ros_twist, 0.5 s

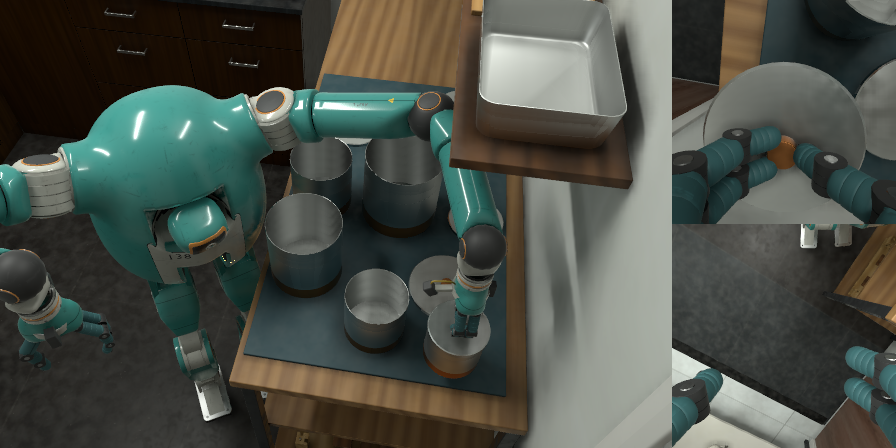R 353 -258 1113, 0 0 -100, 0 100 0, 82, tips 0 -50 146, 12 49 147, -12 49 147. L 538 397 1033, 2 -1 -100, -89 46 -3, 9, tips 0 15 144, 12 -10 146, -12 -12 146. Base. Camera 945 -44 2051, -56 25 -79, 41 91 0

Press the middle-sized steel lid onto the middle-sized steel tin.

right_twist: {linear: {x: 0.000, y: 0.000, z: 0.000}, angular: {x: 0.00, y: 0.00, z: 0.00}}
right_gripper: {position: 0.083}
right_thumb: {thumb_x: 0.000, thumb_y: 0.000, thumb_z: 0.000}
right_index: {index_x: 0.000, index_y: 0.000, index_z: 0.000}
right_middle: {middle_x: 0.000, middle_y: 0.000, middle_z: 0.000}
left_twist: {linear: {x: 0.019, y: -0.190, z: 0.131}, angular: {x: 0.00, y: 0.00, z: -0.03}}
left_gripper: {position: 0.000}
left_thumb: {thumb_x: 0.000, thumb_y: 0.000, thumb_z: 0.000}
left_index: {index_x: 0.000, index_y: 0.000, index_z: 0.000}
left_middle: {middle_x: 0.000, middle_y: 0.000, middle_z: 0.000}
cmd_vel: {linear: {x: 0.000, y: 0.000}, angular: {z: 0.000}}
